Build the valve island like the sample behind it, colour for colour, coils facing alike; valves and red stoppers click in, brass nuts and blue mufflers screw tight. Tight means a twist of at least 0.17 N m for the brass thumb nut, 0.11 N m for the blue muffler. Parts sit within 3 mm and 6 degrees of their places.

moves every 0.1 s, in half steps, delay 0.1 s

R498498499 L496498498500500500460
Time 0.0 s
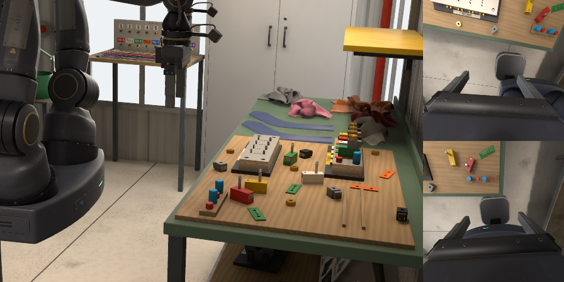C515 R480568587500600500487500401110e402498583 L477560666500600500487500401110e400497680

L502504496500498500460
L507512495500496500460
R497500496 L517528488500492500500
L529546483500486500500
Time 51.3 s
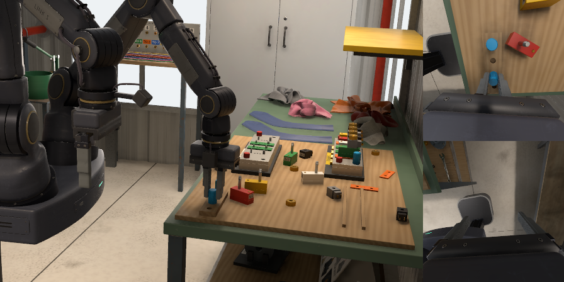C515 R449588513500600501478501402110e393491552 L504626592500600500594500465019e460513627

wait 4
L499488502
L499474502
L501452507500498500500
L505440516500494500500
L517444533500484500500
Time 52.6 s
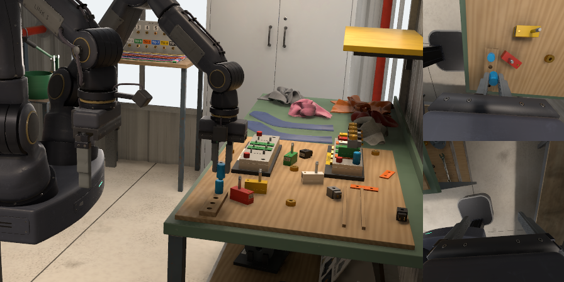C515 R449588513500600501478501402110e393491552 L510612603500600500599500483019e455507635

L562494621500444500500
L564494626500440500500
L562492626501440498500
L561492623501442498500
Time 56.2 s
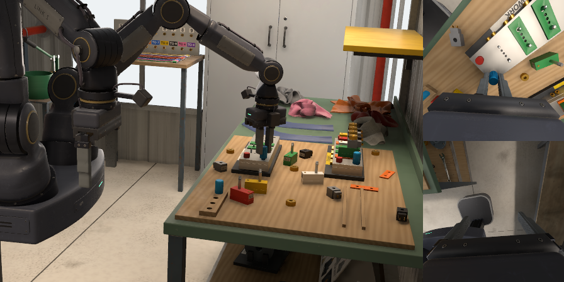C515 R449588513500600501478501402110e393491552 L540618662500600500585500553019e472520655

L498502499500620500500
L496502498500620500500
L496502498500622500500
L496502498500622500500
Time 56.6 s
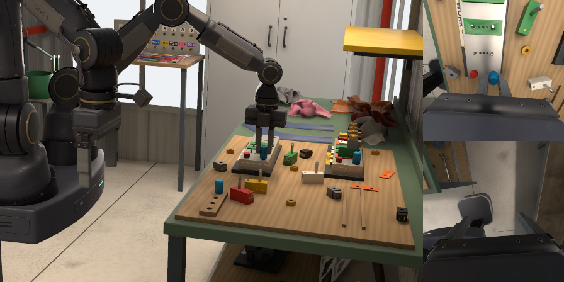C515 R449588513500600501478501402110e393491552 L540618662500600500593500463019e471521662

L496502498500622500500
L496502500500622500500
L496502500500620500500
L496502500500620500500
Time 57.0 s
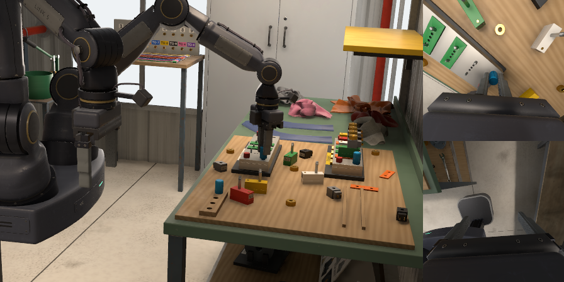C515 R449588513500600501478501402110e393491552 L540618661501600500532500405019e471522668

L496502500500624500500
L496502500502622501500
L495502502500622500500
L495502502500620500500
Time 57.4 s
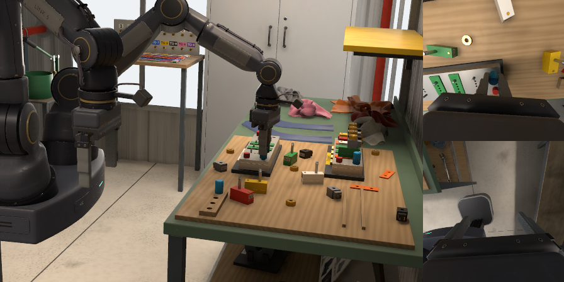C515 R449588513500600501478501402110e393491552 L540618661500600500449500414019e471524673

L496502503502622501500
L496502503502622501500
L496502503500620500500
L496502503500620500500e501520530
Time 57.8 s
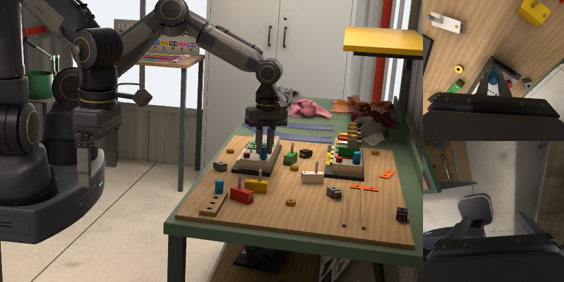C515 R449588513500600501478501402110e393491552 L540618661500600500401500483019e470527678

L496502503501620498500
L498502504500622500500
L499502502500620500500
L499502502501620498500
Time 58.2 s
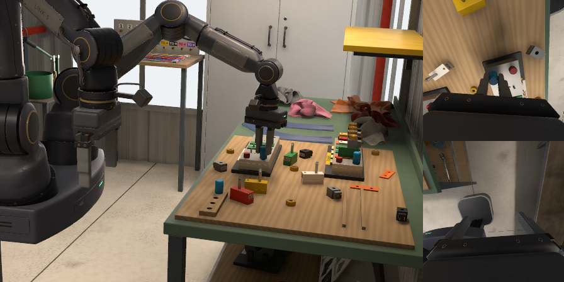C515 R449588513500600501478501402110e393491552 L539618661500600500423500564019e470530684

L499502502501616498500
L499502502500596500500
L499502502500568500500
L500502500501538498500
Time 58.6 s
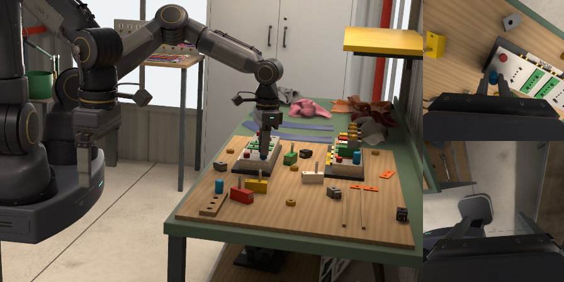C515 R449588513500600501478501402110e393491552 L539618661500600500491500600019e470533687

hold
hold
L500502500500500500510
L500502500500500500509
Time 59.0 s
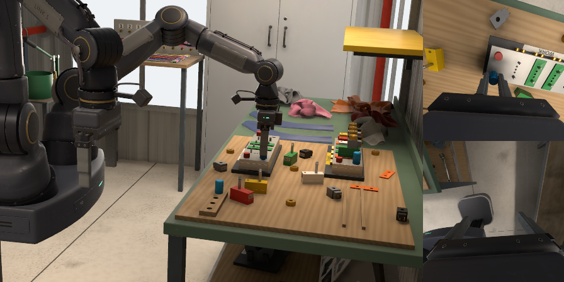C515 R449588513500600501478501402110e393491552 L539618661500600500508500600019e470534688

hold
hold
L497498501501496498500
L497496501501478498500
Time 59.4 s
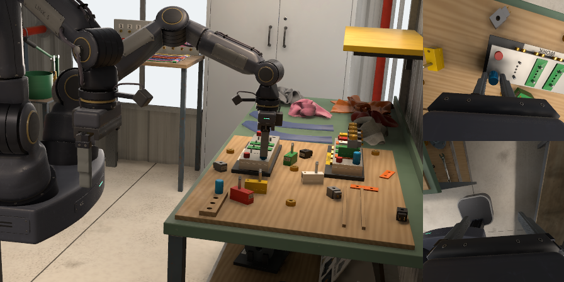C515 R450588513500600501478501402110e393491552 L540619661500600500508500600028e471534688

L498496499500454500500
L498498499500420500500
L498498499500396500500e499490488
L498496499500382500500
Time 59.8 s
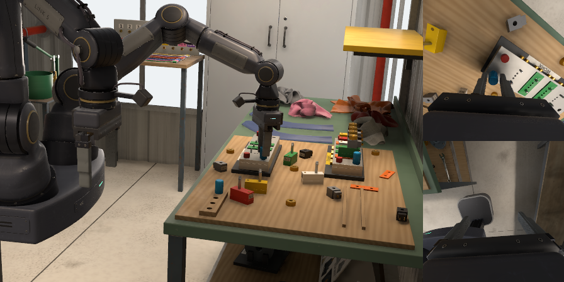C515 R449588513500600500478500402110e393491552 L540619662500600501467499594028e471532686

L498498499500378500500
L497498501500380500500
L496498500500382500500
L498496499501380498500
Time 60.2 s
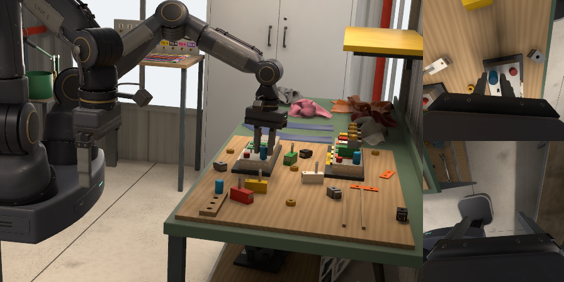C515 R449588513500600500478500402110e393491552 L540619662500600500411500546028e470529683

L498498499501380498500
L498498499500380500500
L496498498500380500500
L498496499500382500500
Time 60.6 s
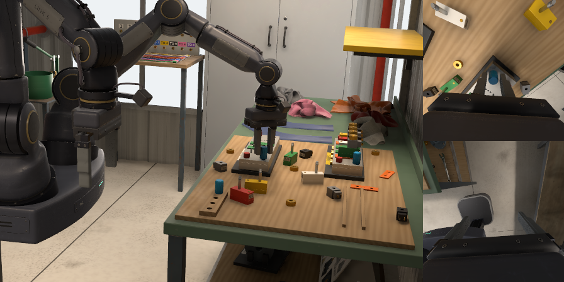C515 R449588513500600500478500402110e393491552 L540618662500600500412500453028e470526677

L497496501500380500500
L497498501500380500500
L497498501500378500500e502494479
L498498499500382500500
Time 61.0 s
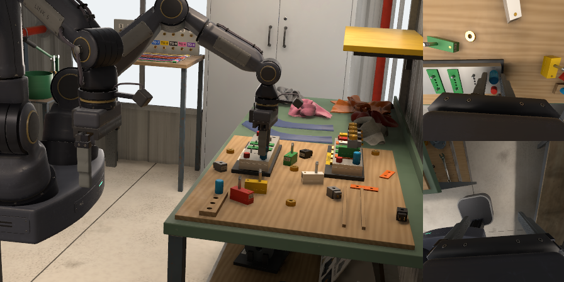C515 R449588513500600500478500402110e393491552 L539618662500600500478500402028e470523672

L498498499500380500500
L498498499500382500500
L497498501500382500500
L497498501501380498500
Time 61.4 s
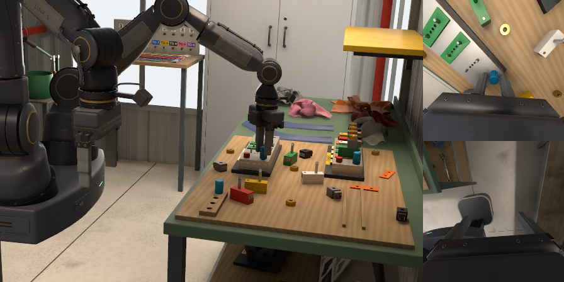C515 R449588513500600500478501402110e393491552 L539618662500600500560500420028e471522667

L498500499500380500500
L498500499500382500500
L498498499500380500500
L498498499500378500500
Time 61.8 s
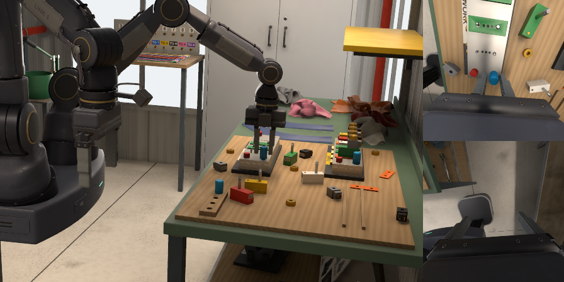C515 R449588513500600500478500402110e393491552 L539618662500600500600500494028e471521660

L497498501500382500500
L497498501500380500500
L498500499500384500500
L498500499500406500500
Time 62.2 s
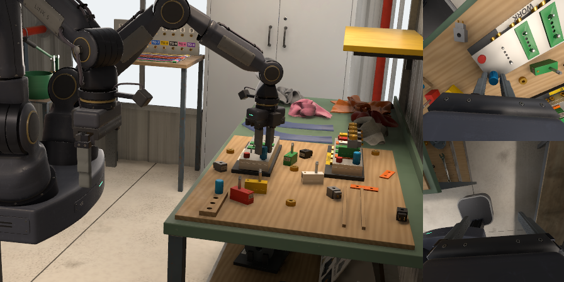C515 R449588513500600500478501402110e393491552 L539618662500600500570500571028e472520653

L497498501501432498484e503502486
L497498501502464501500
hold
L500498500500498500500
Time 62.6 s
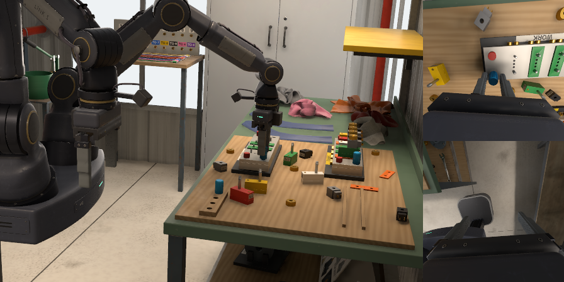C515 R449588513500600501478501402110e393491552 L539618662500600500535500594023e472521649

hold
hold
L497498501501504498500
L497498501500524500504
L497500501500548500500
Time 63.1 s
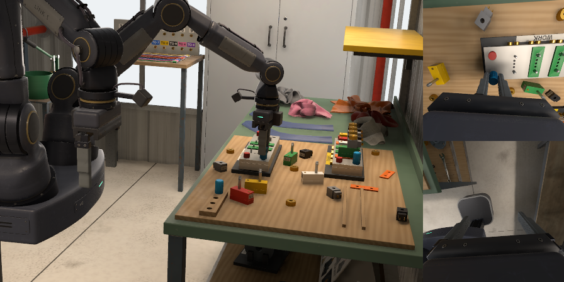C515 R449588513500600501478501402110e393491552 L539618661500600500536500593019e472521649

L497500501500580500500
L498500499500604500500
L498500499500618500500
L498500499500620500500
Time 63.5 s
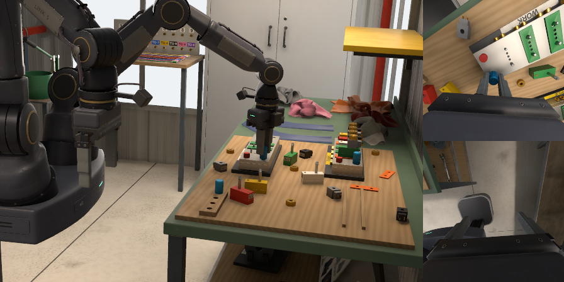C515 R449588513500600501478501402110e393491552 L539618662500600500577500563019e472520653

L496500498500620500500
L496500498500620500500
L496500498499618502500
L496500500499620502500
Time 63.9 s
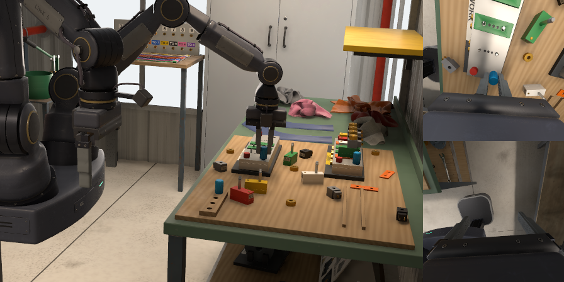C515 R449588513500600501478501402110e393491552 L540618662500600501598500483019e471521660

L494500499499620502500
L494500499499620502500
L494500499499618502500
L494500499499620502500
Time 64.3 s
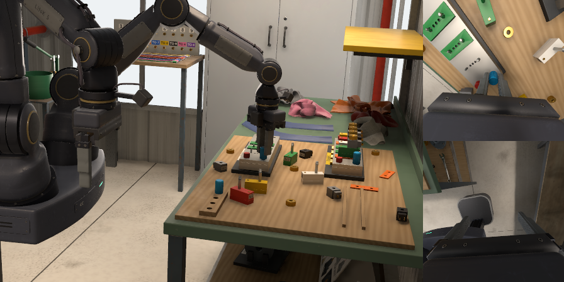C515 R449588513500600501478501402110e393491552 L540618662501600500550500414019e471522666

L494500499499620502500
L493500501502618501500
L493500501502620501500
L495500502501618503500e502516532
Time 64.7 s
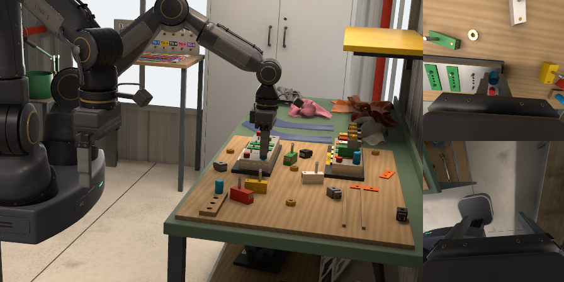C515 R449588513500600501478501402110e393491552 L540618661501600500467500405019e470523672

L495500502502620501500
L495500502502620501500
L495500502502618501500
L494500504502622501500
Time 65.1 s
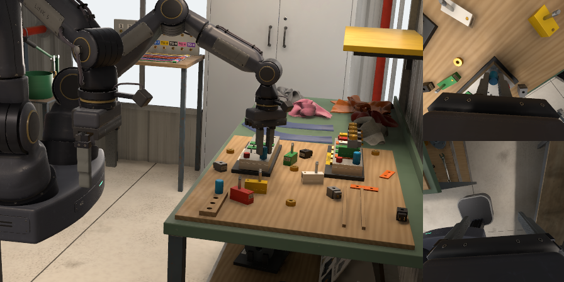C515 R449588513500600501478501402110e393491552 L540618661501600500407500462019e470526678

L496500503502620501500
L496500503502620501500
L496500503500620500500
L496500503500620500500
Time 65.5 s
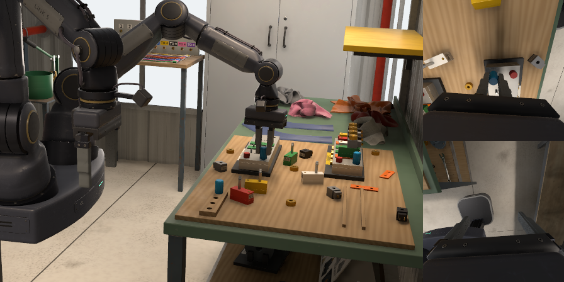C515 R449588513500600501478501402110e393491552 L539618661500600500411500546019e470529683

L498500504502620501500
L498500504500616500500
L499498502500594500500
L499498502501566498500e502516514
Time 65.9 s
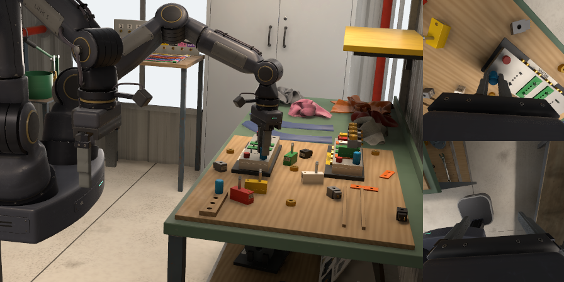C515 R449588513500600501478501402110e393491552 L539618661500600500477500597019e470532687

L499498502501538498500
hold
hold
hold
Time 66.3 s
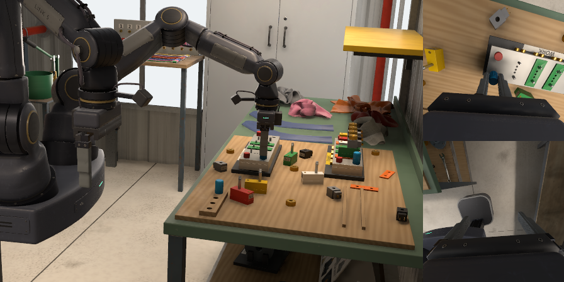C515 R449588513500600501478501402110e393491552 L539618661500600500509500600019e470534689

L499498502500498500510
L499498502500498500509
hold
hold
L497500496500488500500
